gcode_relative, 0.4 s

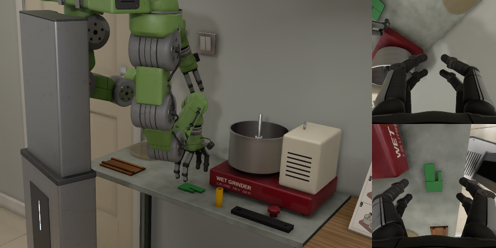R 413 50 73, 1 1 -100, -97 -25 -1, 102, tips 18 -59 146, 18 59 147, -18 58 146, -18 -58 147. L 543 212 338, 42 1 -91, 43 88 21, 26, tips 19 21 147, 18 -21 147, -18 -21 147, -18 21 147. Base. Camera -639 -1288 784, 58 76 -30, 80 -60 3

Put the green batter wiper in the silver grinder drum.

T1 G91 G1 X0.9 Y0.3 Z-14.3 A-0.4 B0.5 C1.0 S101.3
T2 G91 G1 X0.0 Y0.0 Z0.0 A0.0 B0.0 C0.0 S26.4
